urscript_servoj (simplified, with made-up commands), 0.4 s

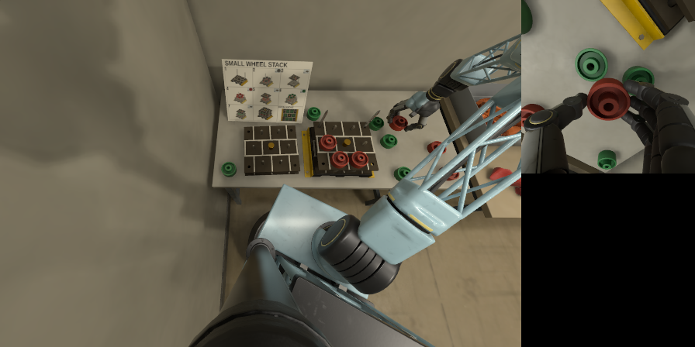R joints 16 47 5 90 -5 43 -75, 789 -156 107, 1 1 -100, 41 91 1, 68, tips 0 -46 176, 30 34 177, 0 46 178, -30 35 178. Torso joints 564. Base. Camera -12 227 867, 29 15 -94, 45 -89 0
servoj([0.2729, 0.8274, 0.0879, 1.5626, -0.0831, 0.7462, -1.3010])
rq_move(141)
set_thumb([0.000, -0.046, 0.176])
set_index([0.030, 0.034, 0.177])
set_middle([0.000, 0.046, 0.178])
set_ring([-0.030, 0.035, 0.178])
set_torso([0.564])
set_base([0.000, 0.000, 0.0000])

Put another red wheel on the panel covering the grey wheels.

servoj([0.2785, 0.6497, 0.0908, 1.8411, -0.0791, 0.6569, -1.2684])
rq_move(165)
set_thumb([0.000, -0.023, 0.171])
set_index([0.030, 0.025, 0.175])
set_middle([0.000, 0.027, 0.175])
set_ring([-0.030, 0.025, 0.176])
